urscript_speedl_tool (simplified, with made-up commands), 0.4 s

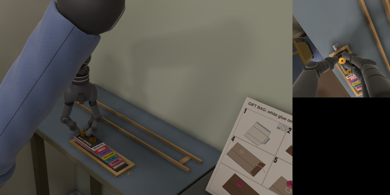R -183 721 1070, 1 100 0, 98 -1 21, 12, tips 0 -18 177, 15 12 178, -15 19 178. Base. Camera 775, 2 48 87, 100 -4 0

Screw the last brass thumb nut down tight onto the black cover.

speedl(in_tool([0.006, 0.006, 0.000, 0.00, 0.01, 1.81]), a=5)
rq_move(255)
set_thumb([0.000, 0.019, -0.004])
set_index([0.000, 0.007, 0.001])
set_middle([0.000, -0.012, -0.005])
set_base([0.000, 0.000, 0.000])
